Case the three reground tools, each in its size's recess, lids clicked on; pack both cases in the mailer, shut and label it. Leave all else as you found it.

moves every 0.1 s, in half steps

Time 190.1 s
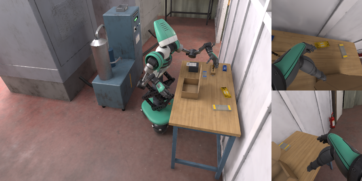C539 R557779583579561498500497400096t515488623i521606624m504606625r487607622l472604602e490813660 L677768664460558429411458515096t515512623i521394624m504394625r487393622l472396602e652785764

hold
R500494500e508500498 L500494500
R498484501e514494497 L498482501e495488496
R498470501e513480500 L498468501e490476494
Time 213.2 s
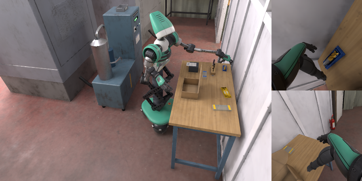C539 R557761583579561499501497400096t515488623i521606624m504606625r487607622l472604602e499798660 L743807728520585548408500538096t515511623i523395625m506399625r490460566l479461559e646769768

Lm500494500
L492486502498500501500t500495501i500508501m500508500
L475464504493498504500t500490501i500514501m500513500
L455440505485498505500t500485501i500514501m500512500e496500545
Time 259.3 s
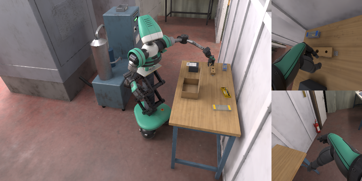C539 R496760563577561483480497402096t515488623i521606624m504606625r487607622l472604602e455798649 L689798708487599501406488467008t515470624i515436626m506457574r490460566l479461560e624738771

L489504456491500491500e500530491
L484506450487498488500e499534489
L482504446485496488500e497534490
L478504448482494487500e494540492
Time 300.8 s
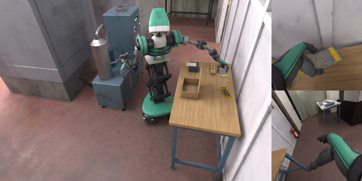C539 R461761641559561447435497424096t515488623i521606624m504606625r487607622l472604602e467798736 L695776638496593464400498507057t515491624i524418625m507418625r490458556l478458551e670748742

L544580459499500498500
L545580457
L545578457
L542576459499502498500e475516455
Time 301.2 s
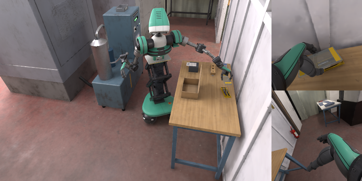C539 R461760641559561447435497424096t515488623i521606624m504606625r487607622l472604602e467798736 L704791630496593464400498507057t515491624i524418625m507418625r490458556l478458551e665753733

L539572462e474510453
L534558469
L525540478
L512518489
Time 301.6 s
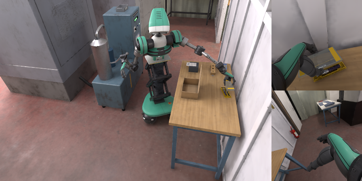C539 R461761641559561447435497424096t515488623i521606624m504606625r487607622l472604602e467798736 L711804623496593464400499508057t515491624i524418625m507418625r490458556l478458551e659755724

L503506496
hold
L500498500499500498500
L499500498
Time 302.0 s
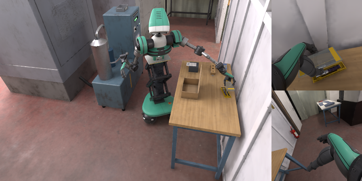C539 R461760641559561447435497424096t515488623i521606624m504606625r487607622l472604602e467798736 L711805623497593463400500508057t515491624i524418625m507418625r490458556l478458551e659755723

L488514490
L477530481
L473538478498498501500
L476538479
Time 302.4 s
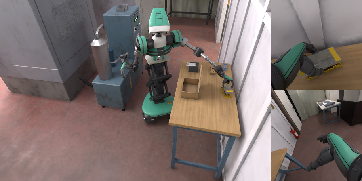C539 R461761641559561447435497424096t515488623i521606624m504606625r487607622l472604602e467798736 L707811619497593463400499507057t515491624i524418625m507418625r490458556l478458551e656757720

L485534488
L494528496
L498524501
L500522500
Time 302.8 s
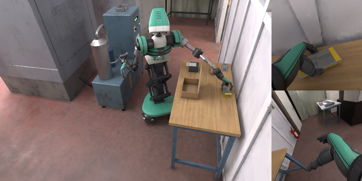C539 R461760641559561447435497424096t515488623i521606624m504606625r487607622l472604602e467798736 L705817618497593462400499507057t515491624i524418625m507418625r490458556l478458551e653759717

L500518500
L500514500
hold
L500502500
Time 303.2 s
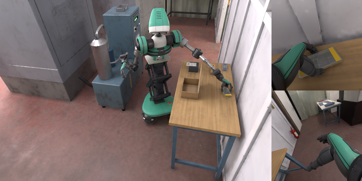C539 R461761641559561447435497424096t515488623i521606624m504606625r487607622l472604602e467798736 L705820618497593462400500507057t515491624i524418625m507418625r490458556l478458551e652760716

hold
hold
L500506500
L500514500
L500518500
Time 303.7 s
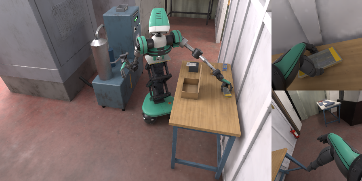C539 R461760641559561447435497424096t515488623i521606624m504606625r487607622l472604602e467798736 L706820618497593462400500507057t515491624i524418625m507418625r490458556l478458551e651760716

L498526501
L500532500
L500538500
hold
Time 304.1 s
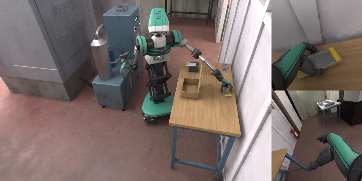C539 R461760641559561447435497424096t515488623i521606624m504606625r487607622l472604602e467798736 L706821618498592461400500507057t516491624i524419625m507419625r490458556l478458551e650760715

hold
hold
L498520501
L498506501
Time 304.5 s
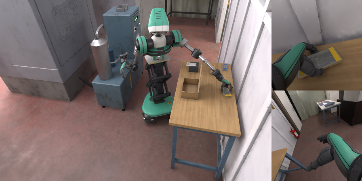C539 R461761641559561447435497424096t515488623i521606624m504606625r487607622l472604602e467798736 L706821618497592461400500508057t516491624i524418625m507418625r490458556l478458551e650760715

L500492500
L498478501
L499466507
L500460513
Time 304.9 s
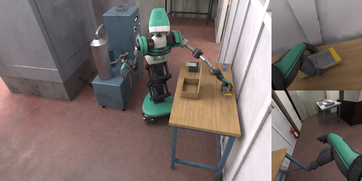C539 R462761640559561447435497424096t515488623i521606624m504606625r487607622l472604602e467798736 L705819618497593463400499507057t515491624i524419625m507418625r490458556l478458551e653760718

L500472513
L500484504
Lt504462491m499518495r500499500
hold
